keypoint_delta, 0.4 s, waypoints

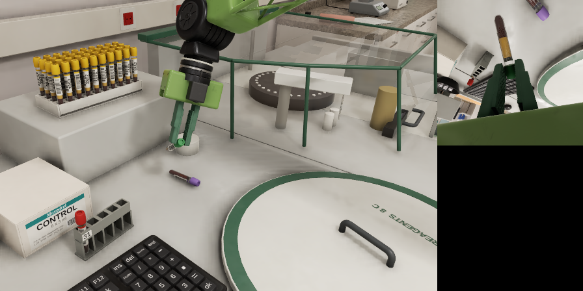R -64 365 672, -19 91 -37, 91 31 29, 16. Camera 479, 2 47 88, 100 -4 0

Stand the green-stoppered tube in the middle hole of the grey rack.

R448496447493465454467454430
